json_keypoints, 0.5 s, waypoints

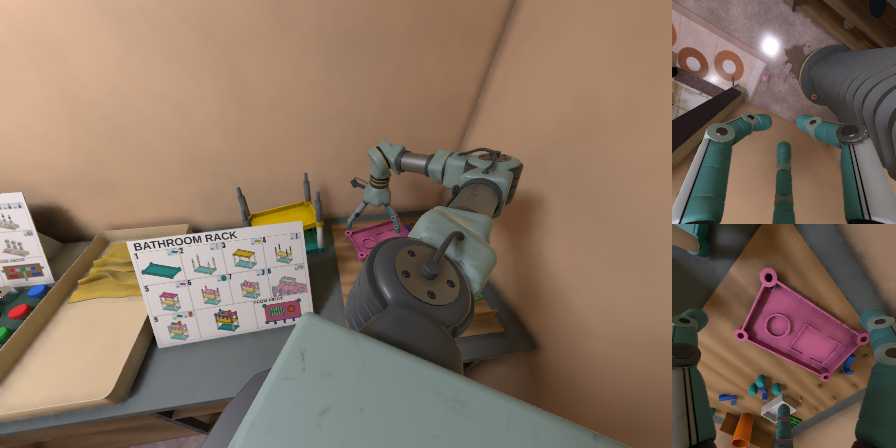R 179 -699 130, 1 -2 -100, -70 -72 0, 142, tips 0 -93 140, 81 46 140, -80 47 140. L 299 323 362, 0 0 -100, 0 -100 0, 34, tips 0 25 146, 21 -12 147, -21 -13 147. Base. Head -67 43. Camera 56 -78 681, 29 -68 -68, -92 -39 0
{"right": {"points": [177.3, -697.1, 250.0, 235.4, -640.9, 129.9, 122.3, -757.0, 130.2], "thumb": [0.0, -92.8, 139.8], "index": [80.6, 46.2, 139.9], "middle": [-80.4, 46.6, 140.3]}, "left": {"points": [299.6, 323.6, 482.2, 299.5, 296.5, 362.2, 299.4, 350.4, 362.2], "thumb": [0.0, 25.1, 146.5], "index": [21.4, -12.5, 146.7], "middle": [-21.5, -12.5, 146.7]}, "base": [0.0, 0.0, 0.000], "head": [-1.166, 0.745]}

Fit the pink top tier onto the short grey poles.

{"right": {"points": [175.1, -703.5, 144.4, 232.7, -646.6, 24.3, 117.7, -760.8, 24.5], "thumb": [0.0, -93.2, 140.1], "index": [80.2, 46.4, 140.5], "middle": [-80.0, 46.4, 140.7]}, "left": {"points": [299.3, 323.8, 481.1, 299.2, 297.2, 361.1, 299.1, 350.2, 361.0], "thumb": [0.0, 24.7, 146.6], "index": [21.8, -12.2, 147.1], "middle": [-21.8, -12.2, 147.1]}, "base": [-0.2, 0.1, 0.000]}
